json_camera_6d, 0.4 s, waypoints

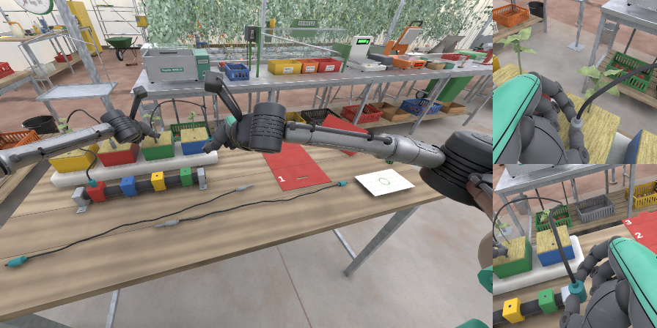R -95 -49 462, -72 41 56, 23 -62 75, 5, tips 18 33 106, 19 60 108, 7 45 62, -10 43 56, -22 42 51. L -326 -105 657, 30 16 94, 88 33 -34, 3, tips 17 -34 106, 19 -58 108, 6 -45 63, -10 -44 55, -22 -42 51. Base. Head -16 35. Camera 1350, 2 -77 -64
{"right": {"position": [-0.095, -0.049, 0.462], "rotation": [-0.652, -0.668, -0.359, 0.228, -0.624, 0.747], "gripper": 0.005, "thumb": [0.018, 0.033, 0.106], "index": [0.019, 0.060, 0.108], "middle": [0.007, 0.045, 0.062], "ring": [-0.010, 0.043, 0.056], "little": [-0.022, 0.042, 0.051]}, "left": {"position": [-0.326, -0.105, 0.657], "rotation": [0.367, -0.929, 0.038, 0.879, 0.333, -0.340], "gripper": 0.003, "thumb": [0.017, -0.034, 0.106], "index": [0.019, -0.058, 0.108], "middle": [0.006, -0.045, 0.063], "ring": [-0.010, -0.044, 0.055], "little": [-0.022, -0.042, 0.051]}, "base": [0.000, 0.000, 0.000], "head": [-0.283, 0.612]}

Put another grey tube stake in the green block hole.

{"right": {"position": [-0.095, -0.049, 0.463], "rotation": [-0.664, -0.658, -0.355, 0.224, -0.627, 0.746], "gripper": 0.000, "thumb": [0.018, 0.037, 0.103], "index": [0.020, 0.053, 0.103], "middle": [0.007, 0.045, 0.063], "ring": [-0.010, 0.044, 0.055], "little": [-0.021, 0.042, 0.051]}, "left": {"position": [-0.326, -0.099, 0.664], "rotation": [0.367, -0.929, 0.038, 0.880, 0.334, -0.339], "gripper": 0.000, "thumb": [0.020, -0.050, 0.098], "index": [0.022, -0.042, 0.098], "middle": [0.006, -0.045, 0.063], "ring": [-0.010, -0.044, 0.055], "little": [-0.022, -0.042, 0.051]}, "base": [0.000, 0.000, 0.000], "head": [-0.283, 0.612]}
